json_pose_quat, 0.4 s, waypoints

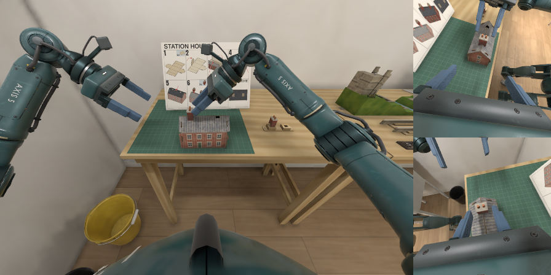R 504 32 140, -1 69 -72, 100 3 2, 44. L 479 191 158, 7 -73 -68, -100 -9 -1, 110. Base. Head 0 41. Camera 113 0 353, 75 0 -66, 0 -100 0
{"right": {"position": [0.504, 0.032, 0.140], "rotation": [0.263, -0.643, -0.668, -0.267], "gripper": 0.044}, "left": {"position": [0.479, 0.191, 0.158], "rotation": [0.267, 0.677, -0.618, 0.297], "gripper": 0.110}, "base": [0.000, 0.000, 0.000], "head": [-0.001, 0.719]}

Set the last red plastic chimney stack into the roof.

{"right": {"position": [0.521, -0.111, 0.150]}, "left": {"rotation": [0.266, 0.677, -0.618, 0.296]}}
